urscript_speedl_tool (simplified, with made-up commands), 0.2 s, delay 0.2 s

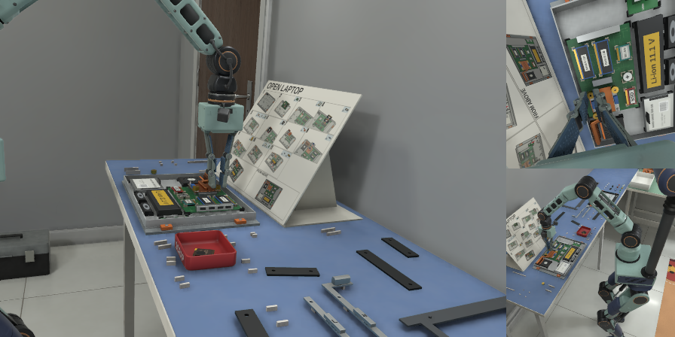R -67 286 1062, 0 100 0, -92 0 -40, 14. Base. Camera 329, 2 23 97, 100 -7 0

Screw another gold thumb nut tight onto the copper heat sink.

speedl(in_tool([0.000, 0.000, 0.000, 0.00, 0.00, 0.00]), a=5)
rq_move(211)
set_base([0.000, 0.000, 0.00])
